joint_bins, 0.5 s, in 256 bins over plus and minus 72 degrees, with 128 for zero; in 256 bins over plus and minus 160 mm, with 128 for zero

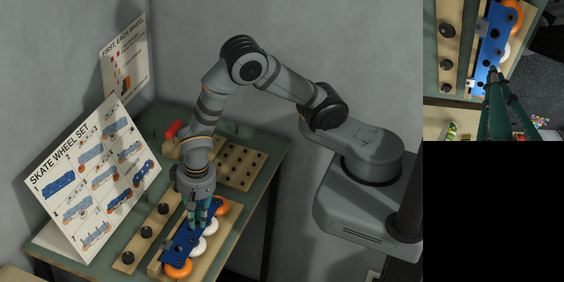R joints 12 -56 43 117 -7 24 68, 453 196 91, 0 -1 -100, -49 -87 1, 17. Torso joints 899. Base. Camera -27 1135 1304, 32 -68 -66, -90 -43 1

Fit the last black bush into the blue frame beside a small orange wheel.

107 136 140 103 124 144 137 0 128 128 128 128
